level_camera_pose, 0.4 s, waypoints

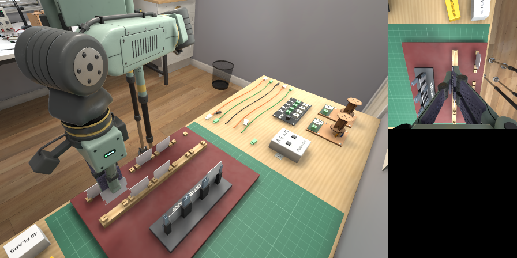R -143 348 228, 0 100 0, -73 0 68, 0. Base. Camera 487, 3 66 75, 100 -4 0
R464587307500600500427500568000 B500500500

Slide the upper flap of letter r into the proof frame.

R499581314500600500427500568000
